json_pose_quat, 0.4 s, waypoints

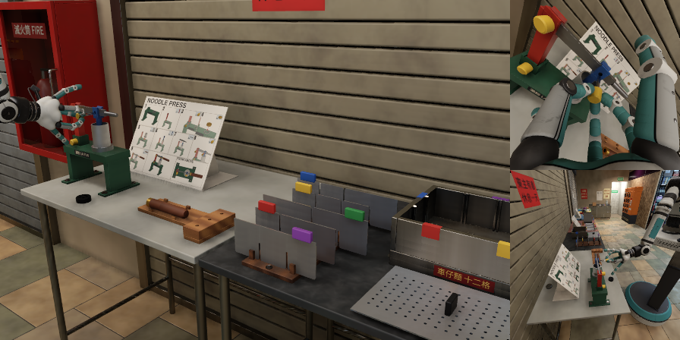R 276 661 268, 61 75 -27, 75 -65 -14, 16, tips 0 -15 145, 89 -29 145, 10 13 146, -10 14 146, -100 -33 140. Base. Camera 815 -1001 615, 2 95 -31, 100 -3 -2
{"arm": {"position": [0.276, 0.661, 0.268], "rotation": [0.300, -0.741, -0.290, -0.526], "gripper": 0.016, "thumb": [0.000, -0.015, 0.145], "index": [0.089, -0.029, 0.145], "middle": [0.010, 0.013, 0.146], "ring": [-0.010, 0.014, 0.146], "little": [-0.100, -0.033, 0.140]}, "base": [0.000, 0.000, 0.000]}

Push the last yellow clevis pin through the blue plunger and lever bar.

{"arm": {"position": [0.282, 0.669, 0.268], "rotation": [0.298, -0.740, -0.282, -0.532], "gripper": 0.001, "thumb": [0.000, 0.007, 0.130], "index": [0.089, -0.028, 0.145], "middle": [-0.003, -0.006, 0.132], "ring": [0.002, -0.004, 0.133]}}
